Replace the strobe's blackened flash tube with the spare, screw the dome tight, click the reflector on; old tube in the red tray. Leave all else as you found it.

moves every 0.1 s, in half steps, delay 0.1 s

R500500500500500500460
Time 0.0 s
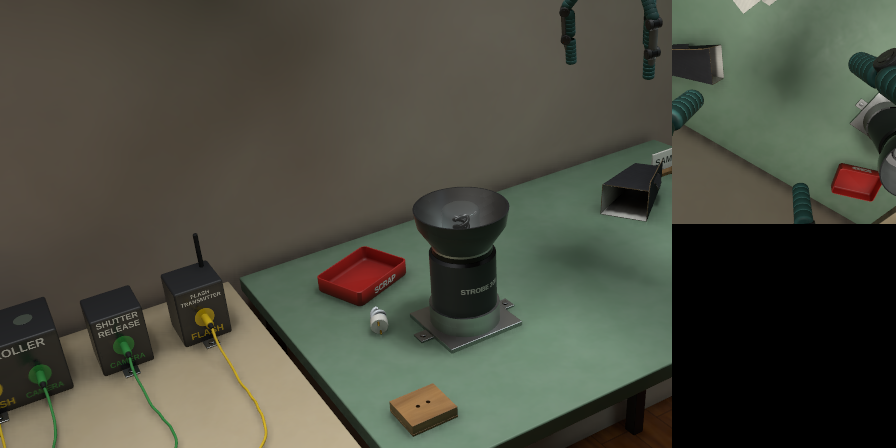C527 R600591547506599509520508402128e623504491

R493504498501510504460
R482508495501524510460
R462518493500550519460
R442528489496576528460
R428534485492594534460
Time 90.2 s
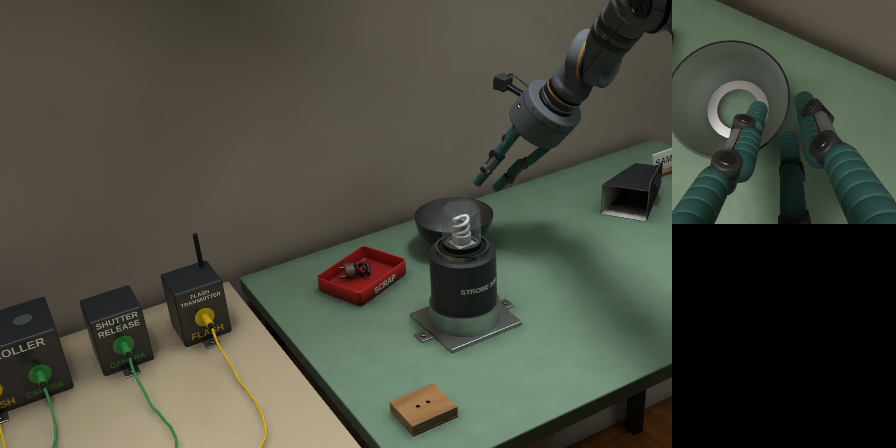C527 R556651586451578539501456590030e601559508

hold
R497502499
R499502498
hold
R495510504
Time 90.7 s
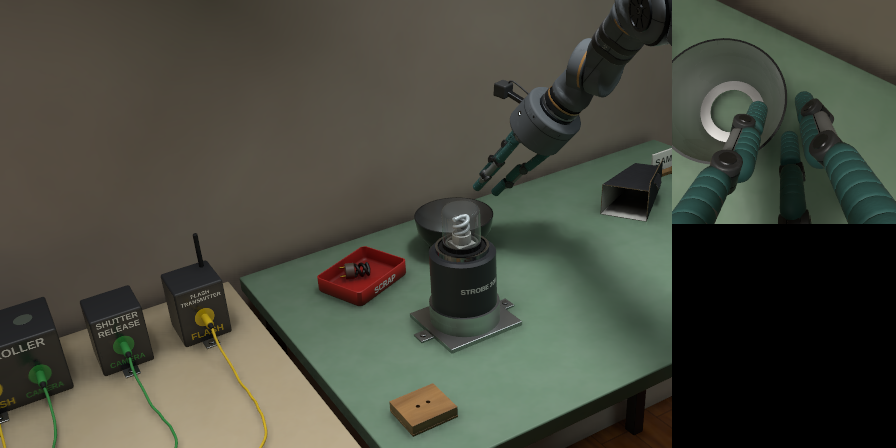C527 R556653586450577540501454589030e601563509

R490522507
R487540511
R485548513
R489544512
R493534511
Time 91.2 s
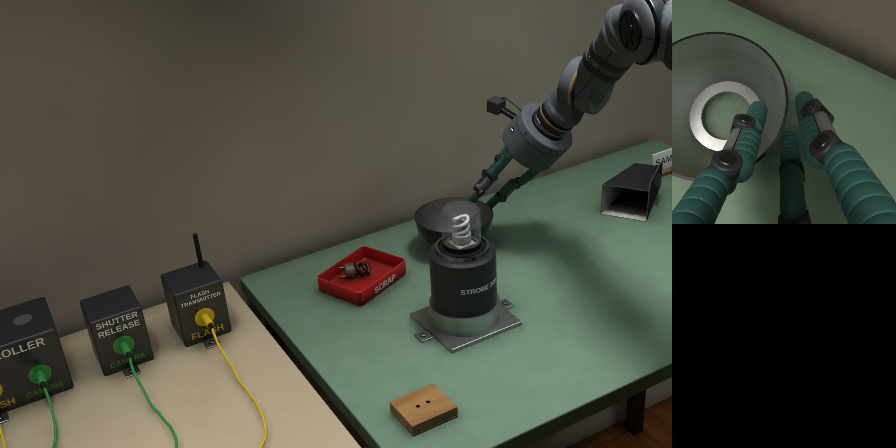C527 R553661589450577540501455589030e600569511

R495524506
R497514503
R498506501
hold
hold
R500500500500500500470
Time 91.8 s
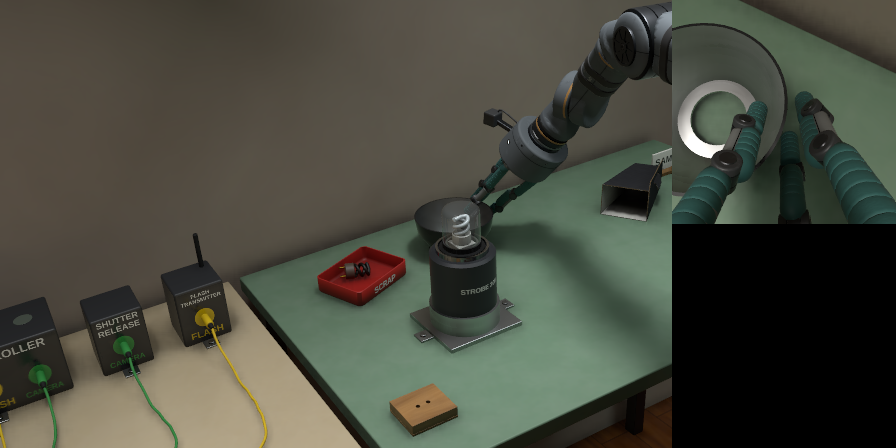C527 R552666590450577540501454589030e599575513

hold
hold
hold
hold
hold
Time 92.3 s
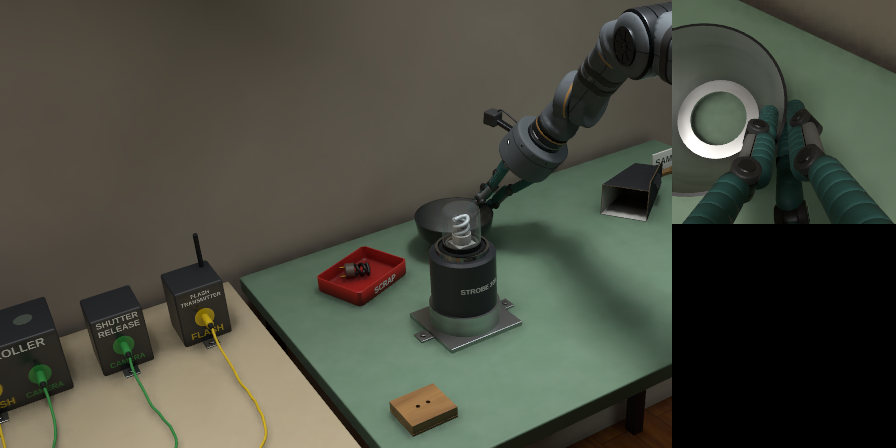C527 R552666590450577540501454589010e599575513

hold
hold
hold
hold
hold
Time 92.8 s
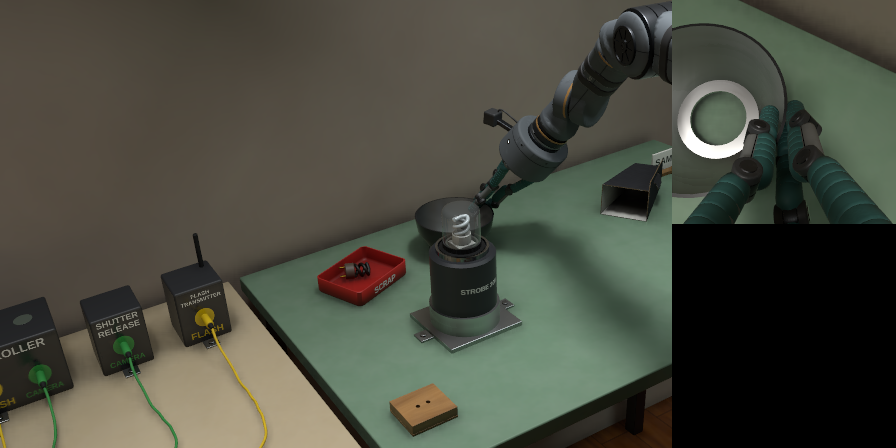C527 R552666590450577540501454589009e599575513

hold
R500482500
R499458498
R496422489499494498500
R492396473499486496500e503412482
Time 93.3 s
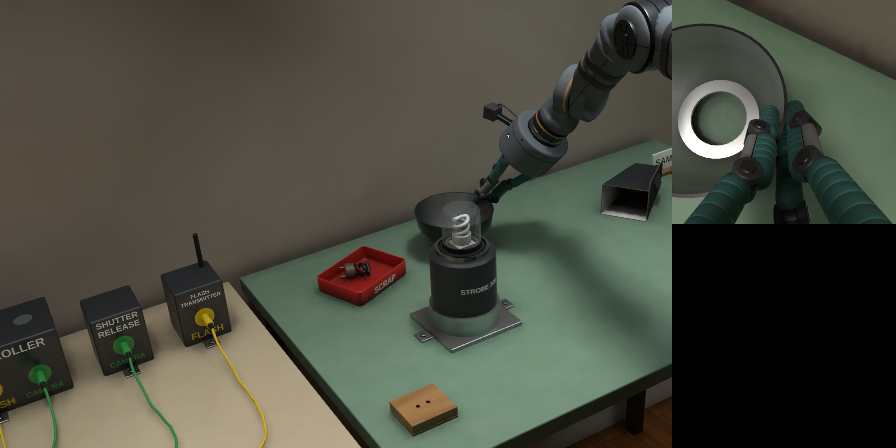C527 R552662590450577540501454589008e599571513

R486386456496478495500
R481390441496470495500
R478398431494464495500
R473402422494460495500
R469408415494456495500
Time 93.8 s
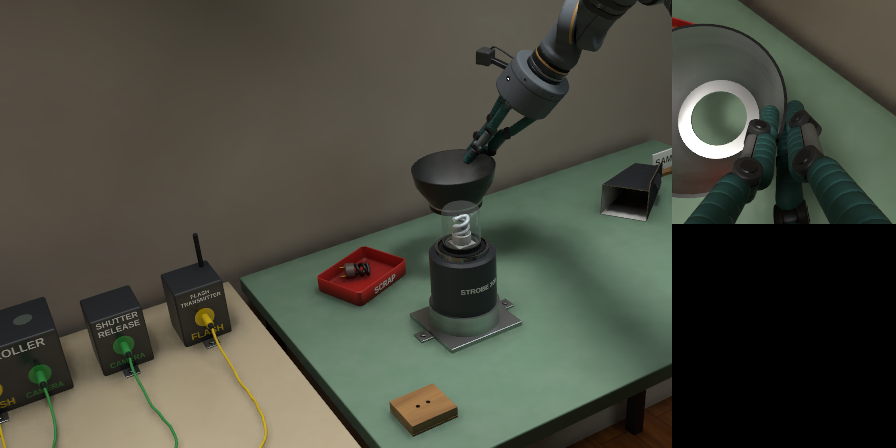C527 R548634577446580528479455587008e599547506

R467414408495454497500
R465422402496452501500
R464432398497450505500
R462454394496450508500
R464478398496454508500e489498478
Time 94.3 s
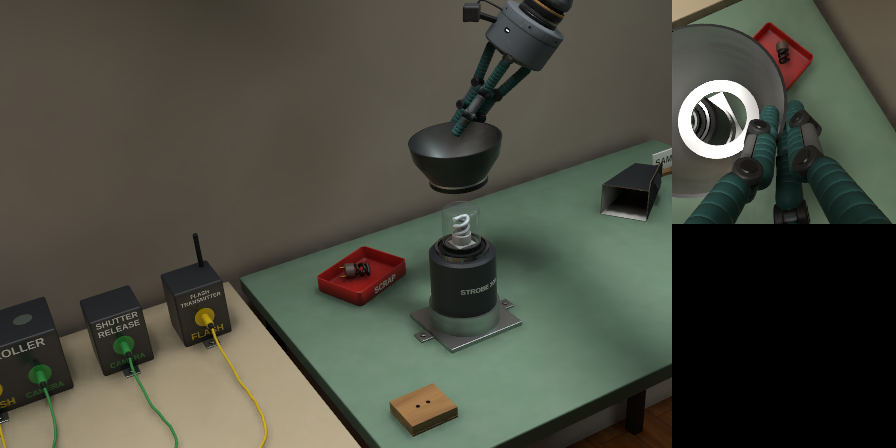C527 R541614556442581506448457574008e598532497

R476506430498468507500e491508492
R489524464497484505500e495514504
R497522490
R499508498498498501500
hold
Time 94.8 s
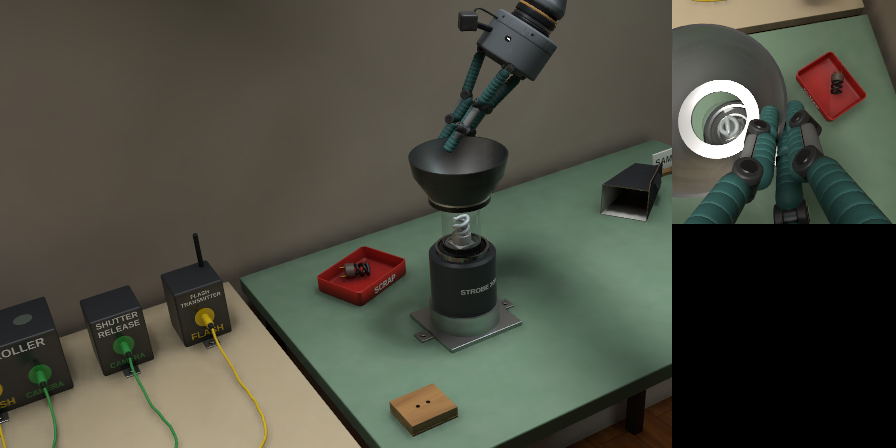C527 R534613538438578487432455557008e596533495

R499500498
hold
R500504500
R500508500497500499500
R500518500
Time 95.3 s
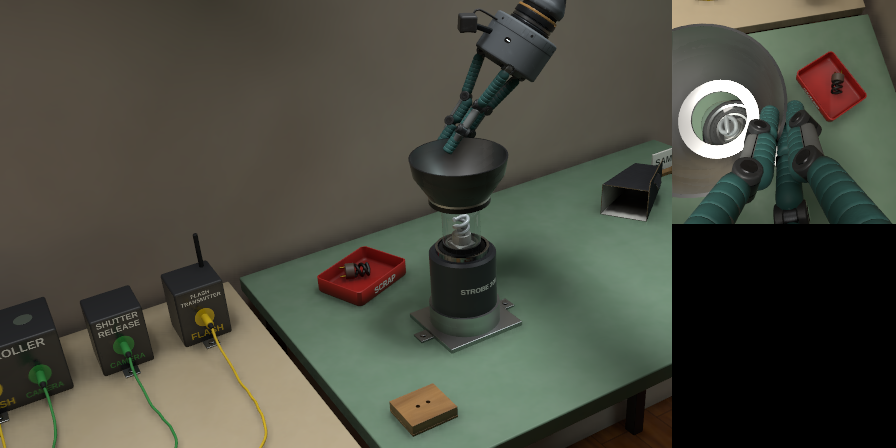C527 R534613538439578487431455557008e596533495

R500526500
R500536500
R502546499
R500552500
R500552500
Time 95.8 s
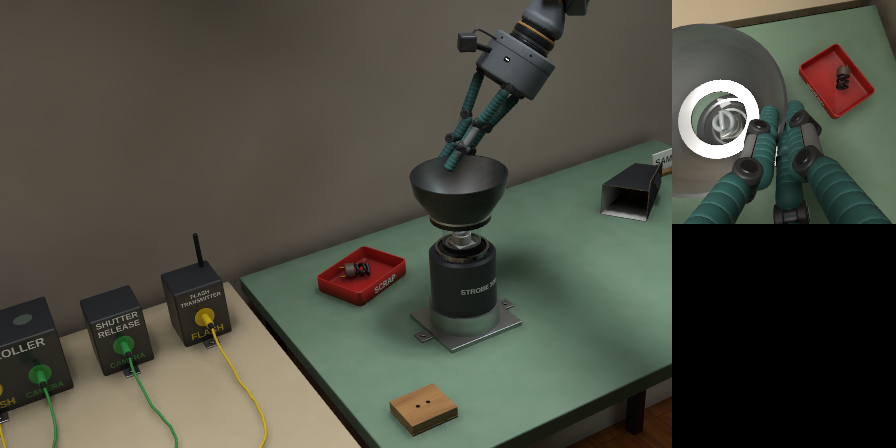C527 R534621538439578486431456557008e595537498

R500540500
R501524497
R501510497
R500502500
hold
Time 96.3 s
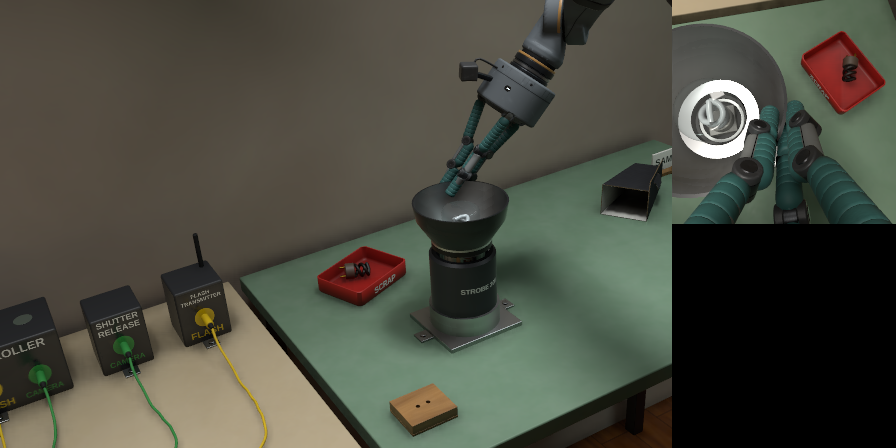C527 R534631538439578486431456557008e595542500

hold
hold
R502500499
R502502499
R500504500
R500506500
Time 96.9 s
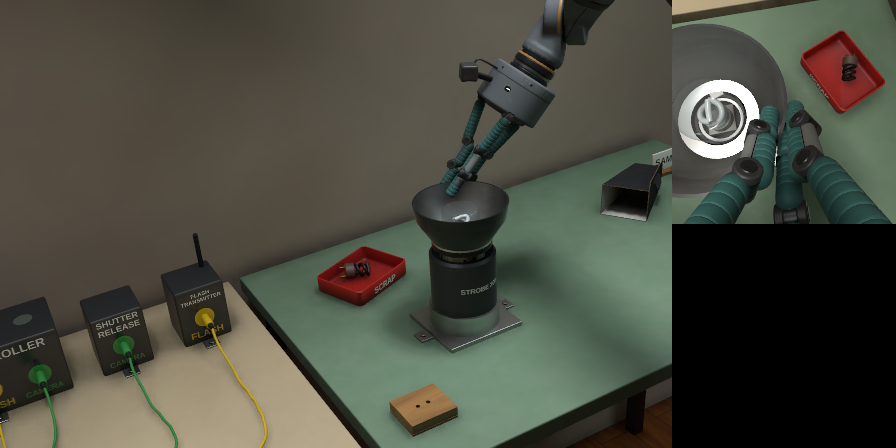C527 R534631538439578487431456557008e595542500

R500508500
hold
hold
hold
R500502500
R500506500500500500517
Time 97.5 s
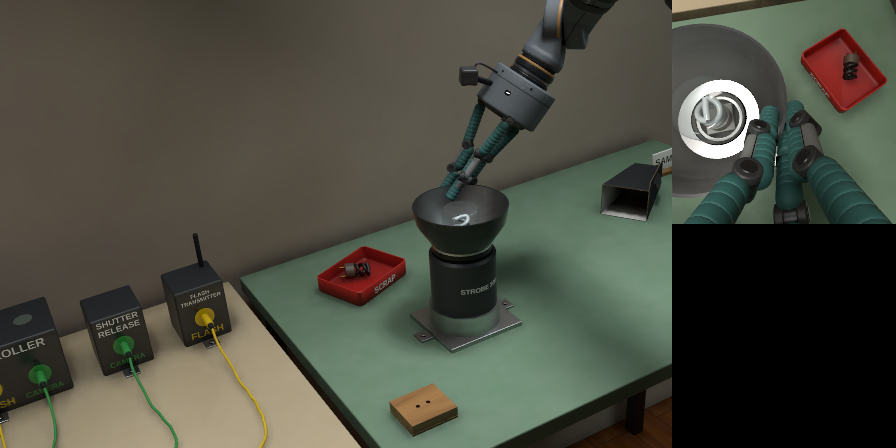C527 R534632538439578486431456557008e595543500

hold
hold
hold
hold
hold
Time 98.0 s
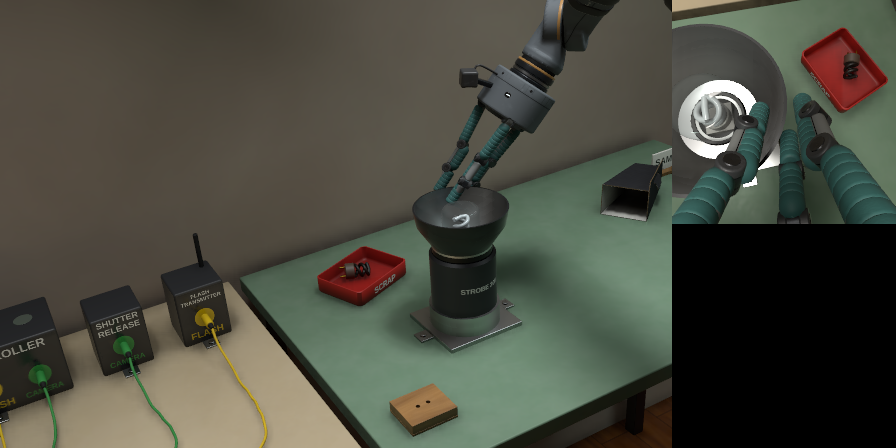C527 R534633538439578486431456557025e594543500

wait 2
R502490499
R506476500
R515454500
R518440496501500496540
R512450477505500477540
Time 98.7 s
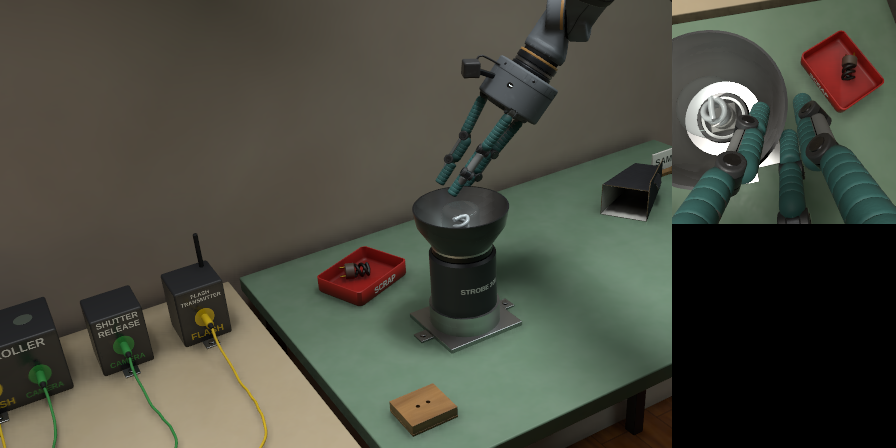C527 R535630538439578487431456557025e596540499

R501472456507500456540e460456439
R491492444510498444540
R488506447513498441540
R489516451514500445540
R491520457512500450540
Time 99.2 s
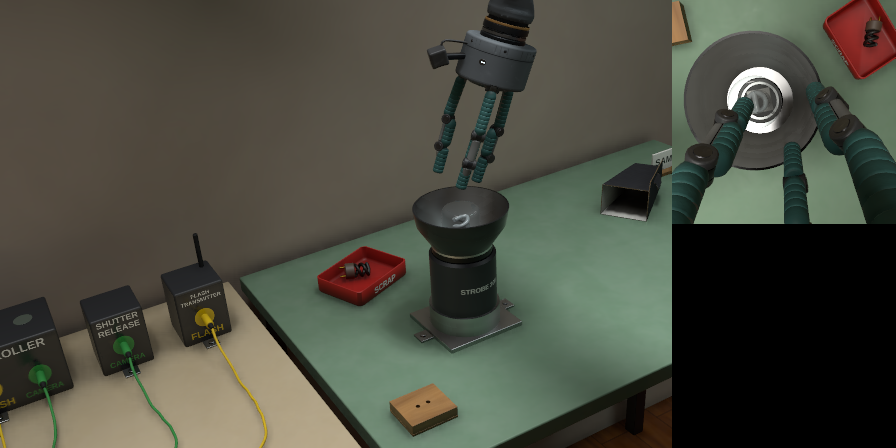C527 R536621527472596493419480554058e586530485

R494524466508500464540
R495522483505500477540
R500514494503500491535
R501504497
hold
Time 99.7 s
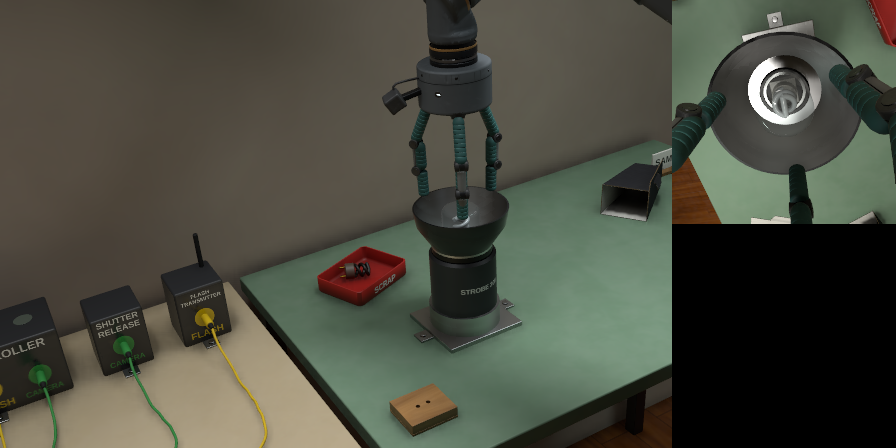C527 R535626520500600500416500554102e574533480

hold
R498510501
R499520503
R501522502
R501518502
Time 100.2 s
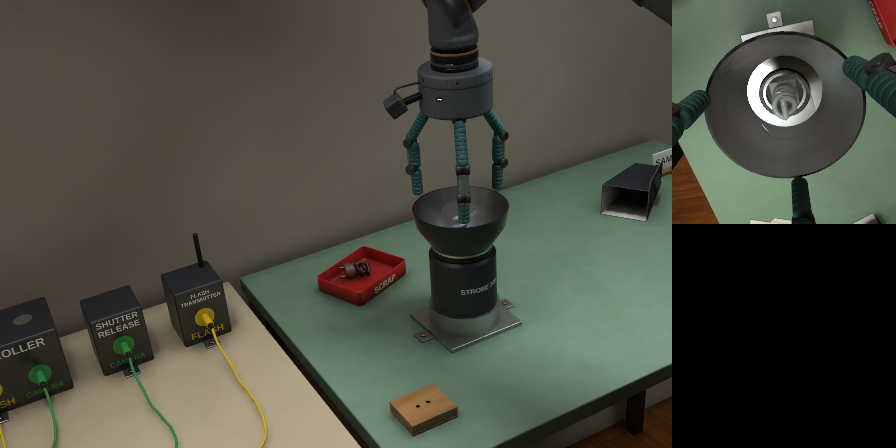C527 R535628520500600500416500554119e573534480

R500518500
R499520498
R499528498
R500534500
R500538500497500499497
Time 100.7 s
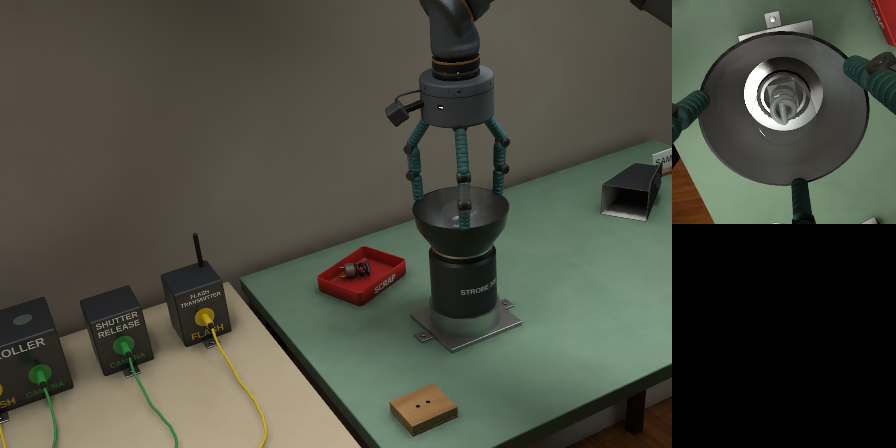C527 R535631520499600501416499554121e573536481

R500542500499500498505
hold
hold
hold
hold
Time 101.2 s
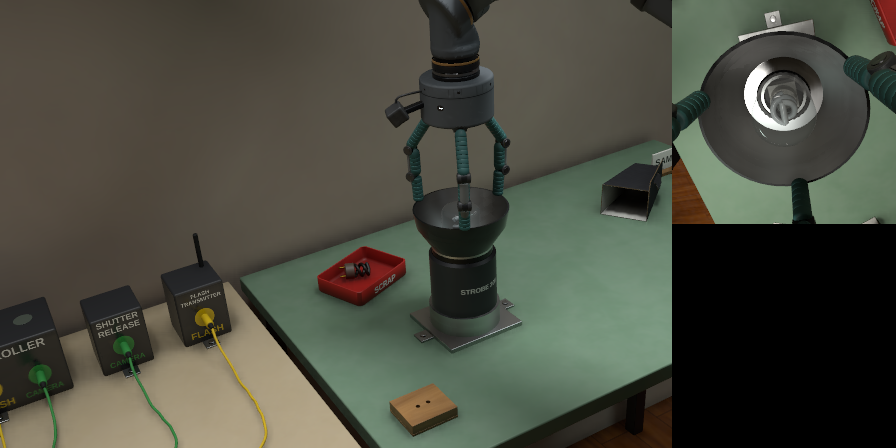C527 R535631520500600501416499554122e572536481

hold
R500530500499500498510
R500514500
R500484500
R503440497
R525406486
